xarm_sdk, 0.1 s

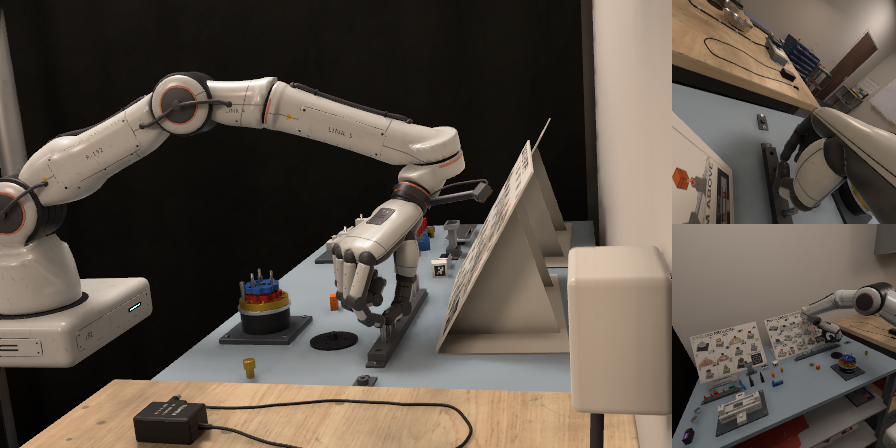R 696 -63 41, -7 -10 -99, -59 -80 12, 0, tips 24 54 155, 26 77 157, 9 61 104, -14 57 94, -30 56 84. Base. Camera 948 -1182 424, -26 95 -19, 96 25 -9
arm.set_servo_cartesian([696.5, -63.1, 40.7, 173.2, -0.2, -36.1])
arm.set_gripper_position(0)
arm.move_thumb(24.4, 54.4, 154.7)
arm.move_index(26.4, 77.3, 156.9)
arm.move_middle(9.2, 61.5, 104.4)
arm.move_ring(-14.0, 57.4, 93.6)
arm.move_little(-30.3, 55.9, 84.0)
base.move(0.0, 0.0, 0.0)

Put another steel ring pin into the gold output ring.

arm.set_servo_cartesian([696.8, -63.2, 42.8, 173.1, -0.2, -36.1])
arm.move_thumb(25.2, 58.6, 152.6)
arm.move_index(27.5, 73.4, 155.1)
arm.move_middle(9.2, 61.5, 99.8)
arm.move_ring(-14.1, 57.4, 90.1)
arm.move_little(-30.2, 55.9, 80.9)
base.move(-0.1, 0.1, 0.0)
